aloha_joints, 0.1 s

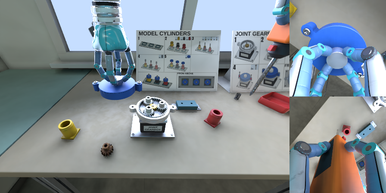R joints 85 70 -64 121 105 -95 70, 374 -243 1164, 0 0 -100, 100 0 0, 35, tips 0 -24 122, 23 0 122, 0 24 122, -25 0 122. L joints 90 35 -87 93 -86 77 74, 449 79 1025, -1 1 -100, 100 -1 -1, 28, tips 0 20 123, 21 0 123, 0 -22 123, -20 0 123. Torso joints 549. Base. Head 0 35. Camera 165 0 1160, 82 0 -58, 0 -100 0
[1.563, 0.608, -1.511, 1.619, -1.496, 1.349, 1.297, 0.22, 0.000, 0.020, 0.123, 0.021, 0.000, 0.123, 0.000, -0.022, 0.123, -0.020, 0.000, 0.123, 1.488, 1.229, -1.113, 2.114, 1.839, -1.651, 1.230, 0.28, 0.000, -0.024, 0.122, 0.023, 0.000, 0.122, 0.000, 0.024, 0.122, -0.025, 0.000, 0.122, 0.549, 0.000, 0.000, 0.000, 0.001, 0.613]

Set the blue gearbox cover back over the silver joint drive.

[1.592, 0.468, -1.500, 1.541, -1.492, 1.360, 1.364, 0.10, 0.000, 0.007, 0.117, 0.003, 0.000, 0.113, 0.000, -0.001, 0.113, -0.001, 0.000, 0.113, 1.489, 1.231, -1.111, 2.114, 1.842, -1.652, 1.231, 0.16, 0.000, 0.002, 0.108, -0.012, -0.002, 0.099, 0.000, -0.012, 0.098, 0.012, -0.002, 0.097, 0.549, 0.000, 0.000, 0.000, 0.004, 0.612]
